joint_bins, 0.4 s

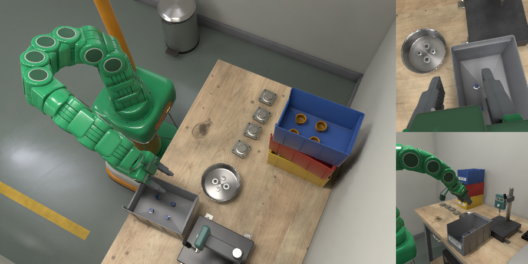R joints 41 -4 33 30 -52 17 -20, 426 -295 1141, 62 3 -78, 5 -100 1, 51. Camera 786 -539 2417, -24 32 -91, 89 46 -8

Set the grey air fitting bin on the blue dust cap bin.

167 138 121 125 174 126 52 139
